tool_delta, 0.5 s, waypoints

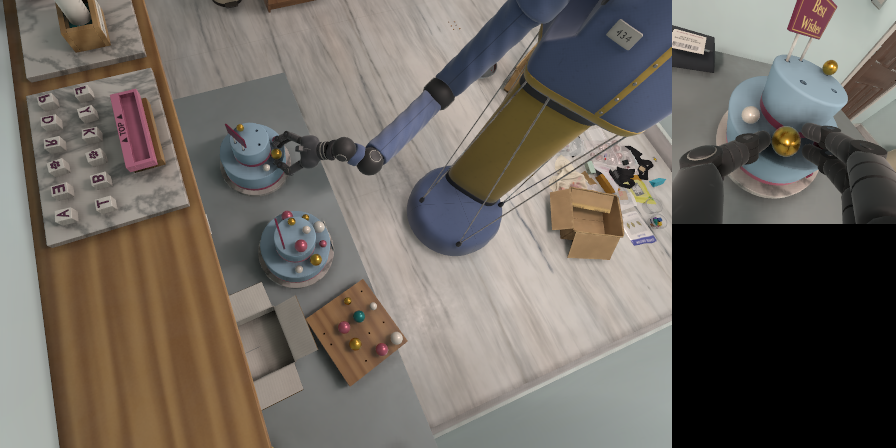R -121 1126 652, -84 51 19, 1 -33 94, 40, tips 0 -29 175, 15 32 178, -15 35 178. Base. Camera 1262, 7 94 33, 100 -7 0

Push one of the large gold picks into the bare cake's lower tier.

R503501492500500500516t500484502i500502501m500499500 B500500500
